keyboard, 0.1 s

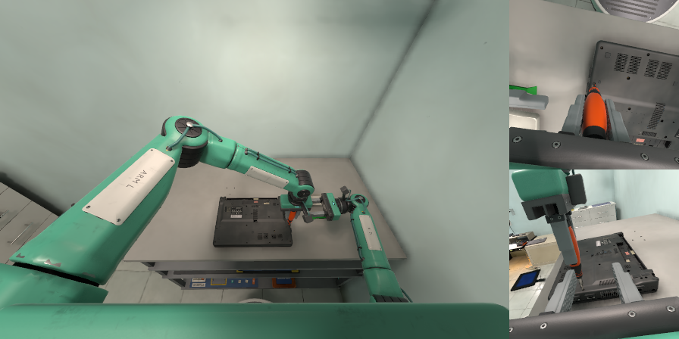R 225 646 390, -99 12 -1, -1 0 100, 50. L 152 640 350, 0 100 0, -100 0 -1, 26. Base. Head 0 46. Camera 764, 0 72 69, 100 0 0

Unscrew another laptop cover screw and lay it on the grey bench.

L> r1 e13 x26
